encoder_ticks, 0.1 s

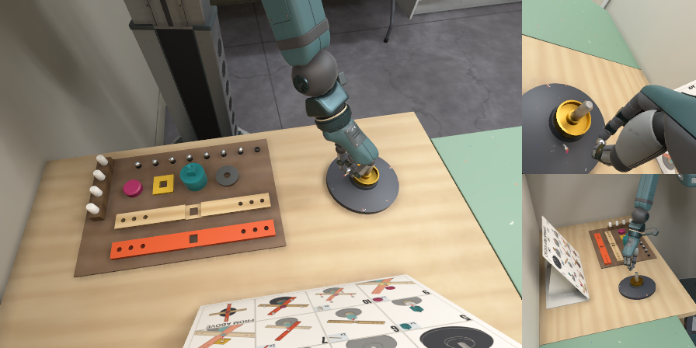R joints -53 70 80 -7 0, 441 530 84, 0 0 -100, 60 80 0, 3, tips 15 33 124, 17 57 126, 6 45 63. Torso joints 820. Base. Camera 774 392 605, -51 -9 -86, -9 99 -5
1445,2847,2962,1964,2047,3,15,33,124,17,57,126,6,45,63,820,0,0,2048

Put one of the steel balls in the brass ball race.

1440,2873,2896,2000,2051,0,17,44,121,18,46,122,6,45,63,820,0,0,2048
